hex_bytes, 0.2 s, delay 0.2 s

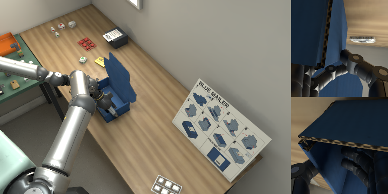R -168 1165 757, 45 89 -11, -48 34 81, 5, tips 0 -14 144, 23 9 143, 0 9 145, -23 8 144. L -289 1132 945, 77 54 33, -42 4 91, 2, tips 0 8 141, 23 -14 145, 0 -11 148, -23 9 139. Base. Camera 1200, 0 80 60, 100 0 0

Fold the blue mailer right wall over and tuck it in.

800800800800800800FFF8008008008008008008008008008008008008017FE8068047FC814FFF800800800800800800800800800800800800800800800
